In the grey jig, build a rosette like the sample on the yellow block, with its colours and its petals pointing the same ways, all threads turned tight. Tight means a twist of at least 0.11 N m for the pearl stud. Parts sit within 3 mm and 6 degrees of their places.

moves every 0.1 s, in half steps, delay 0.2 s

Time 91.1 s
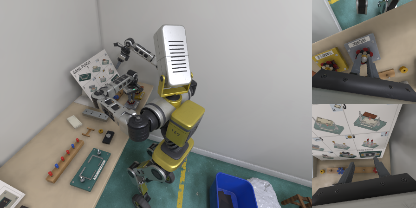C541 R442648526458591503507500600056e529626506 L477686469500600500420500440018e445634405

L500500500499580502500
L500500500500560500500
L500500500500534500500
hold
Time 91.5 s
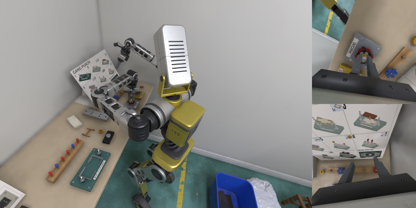C541 R442648526458591503507500600056e529626506 L477686469500600500400500500018e445632405

hold
L499500502500500500510
hold
L500500500
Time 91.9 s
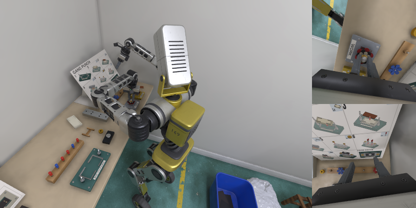C541 R442648526458591503507500600056e529626506 L477686469500600500401500510020e445632405

hold
L500500500500492500500
L500500500500454500500
L500500500500414500500e501514498
L500500500500396500500
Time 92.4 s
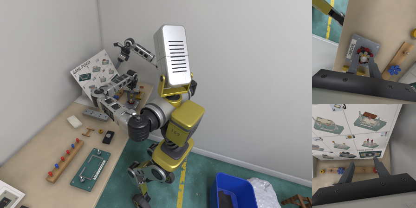C541 R442648526458591503507500600056e529626506 L477686469500600500400500503028e445632405

L500502500500394500500
L500500500500392500500
L500500500500392500500
L500500500500392500500
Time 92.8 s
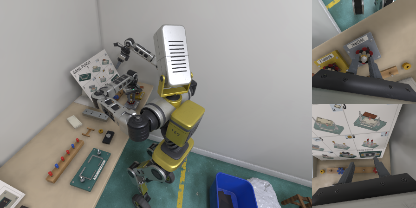C541 R442648526458591503507500600056e529626506 L477686469500600500426500433028e445634405

L500500500502394501500
L500500500502394501500
L500500500501392498500
L500500500501392498500
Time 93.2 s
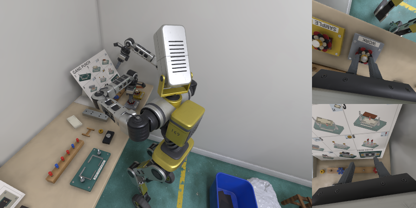C541 R442648526458591503507500600056e529626506 L477686469499600500498500400028e445635405

L500500500500392500500e504516501
L501500498500392500500
L500500500500392500500
L500500500500394500500
